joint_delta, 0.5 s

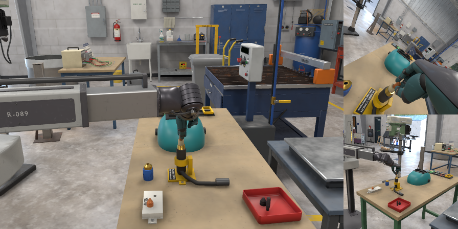R joints -27 89 162 49 -78 -79, 578 436 167, -6 22 -97, -17 96 23, 2, tips 15 39 121, 24 61 122, 6 53 123, -8 29 70, -17 31 62. Torso joints 699. Camera 731 -547 553, -18 94 -30, 98 19 -1

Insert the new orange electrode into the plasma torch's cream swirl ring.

R498499500489501502498t500502500i499496500m500501500r499500500l501500500
